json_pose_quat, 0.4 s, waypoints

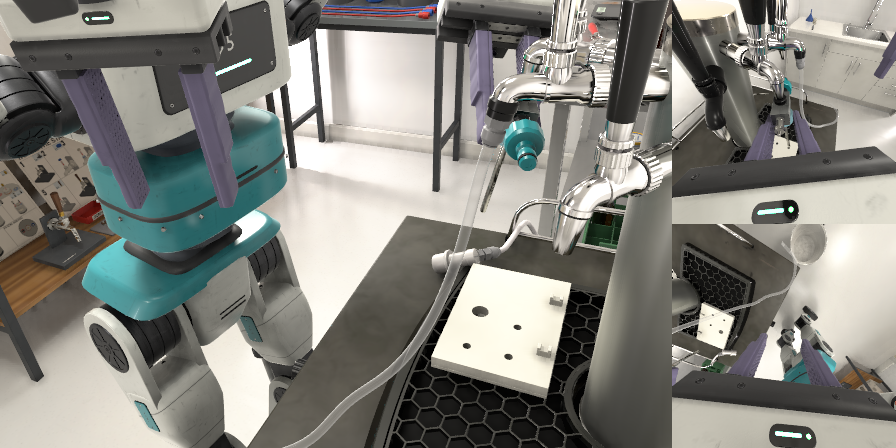R 372 -258 1200, -10 17 -98, -85 -52 0, 64. L 535 3 1179, 41 -73 -55, -79 -58 18, 32. Base. Camera 729 -500 1417, -54 65 -54, 80 60 -7
{"right": {"position": [0.372, -0.258, 1.200], "rotation": [0.050, -0.867, 0.488, 0.085], "gripper": 0.064}, "left": {"position": [0.535, 0.003, 1.179], "rotation": [0.281, 0.804, -0.361, 0.380], "gripper": 0.032}, "base": [0.000, 0.000, 0.000]}

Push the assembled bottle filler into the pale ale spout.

{"right": {"position": [0.371, -0.258, 1.200]}, "left": {"gripper": 0.064}}
